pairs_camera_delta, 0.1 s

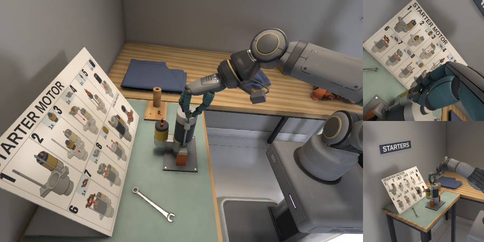R 25 -20 474, -24 70 68, -97 -19 -15, 2, tips 13 32 104, 20 46 105, 6 47 105. Base. Camera 516, 12 -73 -68

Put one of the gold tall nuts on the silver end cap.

position x=-3 y=+0 z=+0 rotation rx=+2.2 ry=+0.8 rz=+0.3 grip=-2 thumb thumb_x=+1 thumb_y=+12 thumb_z=-4 index index_x=-2 index_y=-8 index_z=-3 middle middle_x=-1 middle_y=-6 middle_z=-3 | base forward=+0 left=+0 turn_left=+0.0
